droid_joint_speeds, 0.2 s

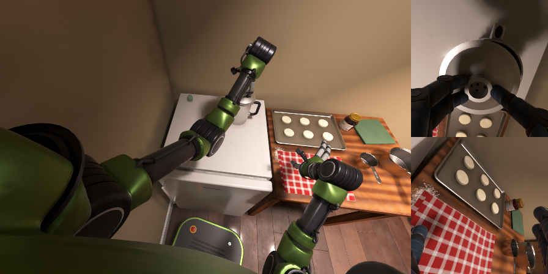R joints 12 -4 133 16 -106 25, 542 -291 968, 84 -19 -51, 36 -52 78, 126, tips 0 -75 146, 12 74 147, -12 74 147. L joints -19 52 72 -22 -91 -150, 733 37 1057, -3 -1 -100, 95 30 -3, 25, tips 0 21 145, 12 -21 147, -12 -20 147. Torso joints 584. Base. Camera 101 22 1577, 52 18 -83, 32 -95 0

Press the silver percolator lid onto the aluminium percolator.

[0.00, 0.00, 0.00, 0.00, 0.00, 0.00, 0.00, 0.000, 0.000, 0.000, 0.000, 0.000, 0.000, 0.000, 0.000, 0.000, 0.02, 0.00, -0.03, 0.01, 0.03, 0.00, 0.92, 0.000, 0.000, 0.000, 0.000, 0.000, 0.000, 0.000, 0.000, 0.000, 0.000, 0.000, 0.000, 0.00]
